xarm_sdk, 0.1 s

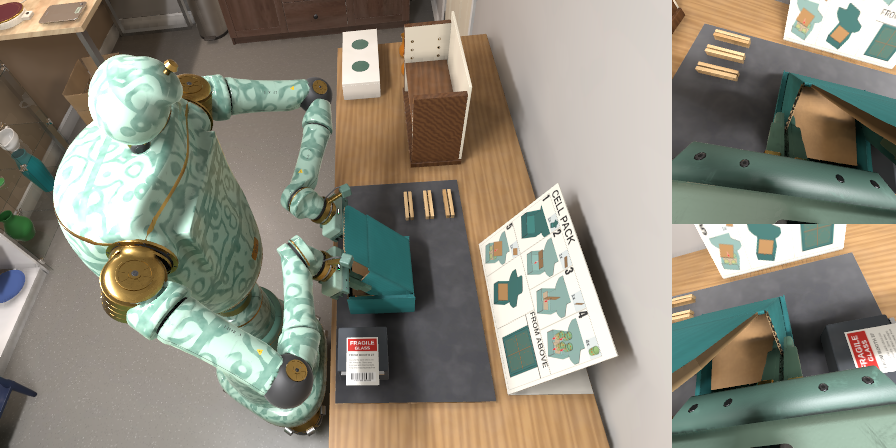R 415 -80 154, 68 0 -73, 2 -100 1, 2. L 412 81 152, 69 0 -72, 0 -100 0, 2. Base. Camera 471 -601 1158, -11 57 -81, 99 2 -12
right.set_servo_cartesian([414.7, -79.7, 154.3, 178.9, -43.0, 1.8])
right.set_gripper_position(17)
left.set_servo_cartesian([411.6, 81.3, 152.4, -180.0, -43.6, 0.2])
left.set_gripper_position(17)
base.move(0.0, 0.0, 0.0)

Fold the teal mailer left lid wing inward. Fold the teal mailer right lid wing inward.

right.set_servo_cartesian([415.6, -79.6, 154.4, 178.7, -42.7, 1.6])
right.set_gripper_position(0)
left.set_servo_cartesian([410.6, 82.7, 149.6, -179.9, -42.8, 0.5])
left.set_gripper_position(0)
